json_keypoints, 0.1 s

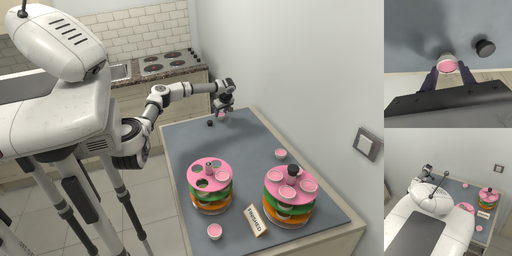R 725 472 54, -9 36 -93, -97 -26 0, 49. Base. Camera 363 -662 808, 13 81 -58, 97 -23 -11
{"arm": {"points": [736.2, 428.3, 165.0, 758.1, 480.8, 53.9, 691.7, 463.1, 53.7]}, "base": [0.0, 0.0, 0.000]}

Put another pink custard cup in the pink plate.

{"arm": {"points": [735.1, 428.6, 170.2, 752.2, 479.5, 58.9, 695.5, 464.3, 58.7]}, "base": [0.0, 0.3, 0.000]}
